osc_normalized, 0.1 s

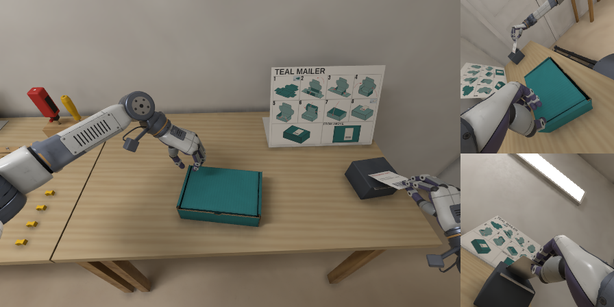R 484 -499 133, 87 15 -47, 47 9 88, 0, tips 15 41 124, 21 52 126, 4 54 125, -12 50 121, -28 50 109. L 551 126 135, 1 0 -100, 11 99 0, 23, tips 15 -28 124, 21 -66 126, 4 -66 125, -12 -67 121, -28 -69 109. Base. Head 0 48. Camera 127 0 660, 67 0 -74, 0 -100 0

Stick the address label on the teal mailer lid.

[-0.014, 0.065, 0.069, 0.012, 0.002, -0.016, 1.00, 0.000, 0.000, 0.000, 0.000, 0.000, 0.000, 0.000, 0.000, 0.000, 0.000, 0.000, 0.000, 0.000, 0.000, 0.000, 0.000, 0.000, 0.000, 0.000, 0.000, 0.000, 0.52, 0.000, 0.000, 0.000, 0.000, 0.000, 0.000, 0.000, 0.000, 0.000, 0.000, 0.000, 0.000, 0.000, 0.000, 0.000, 0.000, 0.000, 0.000, 0.000, 0.000]
